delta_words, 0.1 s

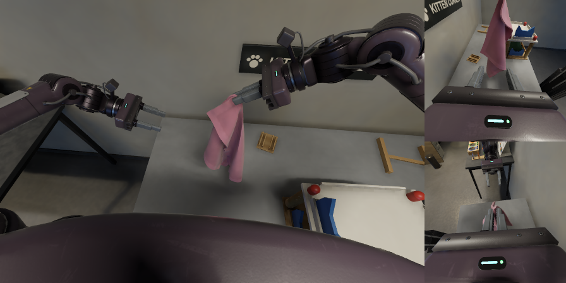R 67 323 330, -81 58 11, 13 0 99, 6. L -176 457 361, 92 39 -9, -10 0 -100, 50. Base. Camera 879, 0 85 52, 100 0 0

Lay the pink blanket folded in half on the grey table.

R right 0 tipaway 0 open 1 L right 15 up 29 near 4 tipright 1 B500500500
